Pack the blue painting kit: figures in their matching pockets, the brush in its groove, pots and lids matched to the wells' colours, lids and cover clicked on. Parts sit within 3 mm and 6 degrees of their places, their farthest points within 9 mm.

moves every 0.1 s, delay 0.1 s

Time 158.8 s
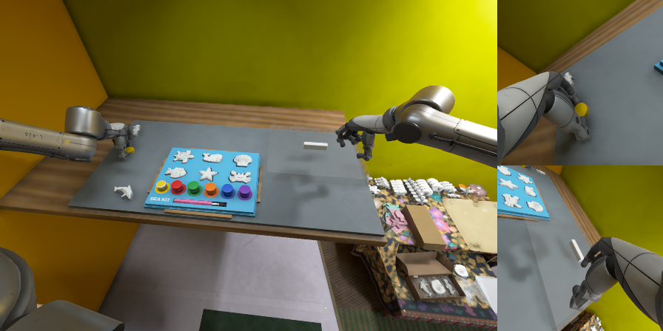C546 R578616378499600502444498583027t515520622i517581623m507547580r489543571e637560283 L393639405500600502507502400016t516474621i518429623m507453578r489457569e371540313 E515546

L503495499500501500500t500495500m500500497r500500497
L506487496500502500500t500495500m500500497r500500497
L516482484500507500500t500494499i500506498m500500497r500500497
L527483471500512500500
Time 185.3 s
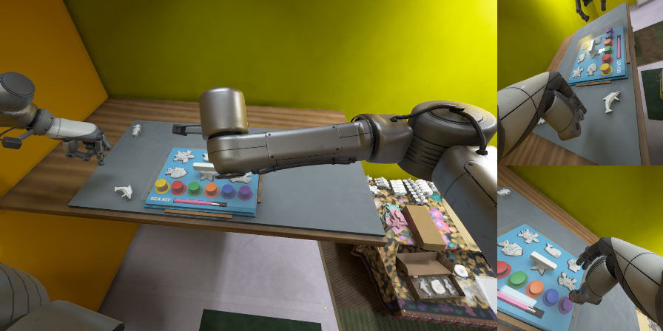C546 R493601356499600503511497599055t513515634i525586635m507586635r489543571e580557319 L394616366500600500413500450000t522452587i519449634m506453580r489457571e361523285 E515546

R521495489e516492497
R511500496e506494499
Re498494501
hold
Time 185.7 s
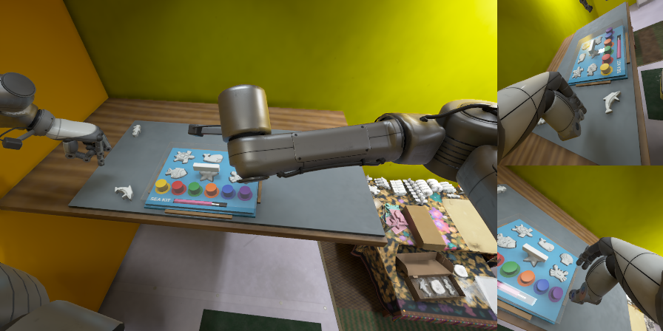C546 R498599353500600503511497599054t513515634i525586635m507586635r489543571e585556318 L394616366500600500413500450000t522452587i519449634m506453580r489457571e361523285 E515546

hold
hold
hold
hold
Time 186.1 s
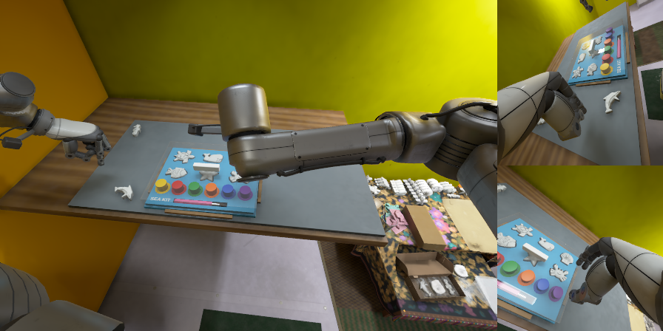C546 R498599353500600502511498599054t513515634i525586635m507586635r489543571e585556318 L394616366500600500413500450000t522452587i519449634m506453580r489457571e361523285 E515546

hold
hold
hold
hold
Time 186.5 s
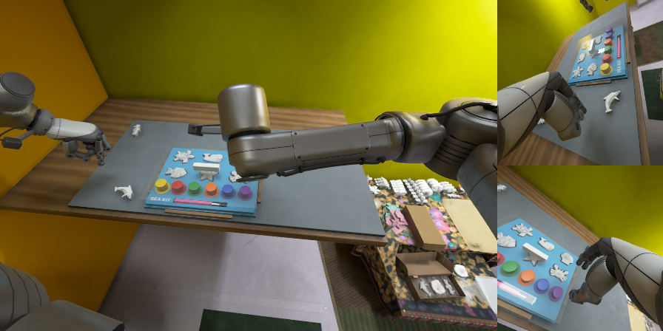C546 R498599353500600502511498599054t513515634i525586635m507586635r489543571e585556318 L394616366500600500413500450000t522452587i519449634m506453580r489457571e361523285 E515546

done
